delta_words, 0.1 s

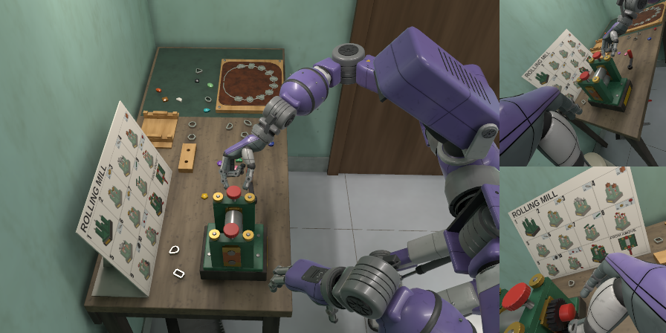R -41 945 788, -6 57 -82, -96 19 20, 22, tips 15 21 124, 15 73 125, 6 43 74, -10 40 66. L 104 823 409, 0 100 0, 75 0 -66, 96, tips 15 12 123, 21 -106 124, 4 -106 125, -13 -107 122. Base. Camera 1095, 0 74 67, 100 1 0

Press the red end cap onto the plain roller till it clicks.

R right 2 down 3 away 7 tipnear 13 cw 11 tipright 9 open 1t500500500i500500500m500500500r500500499 L right 0
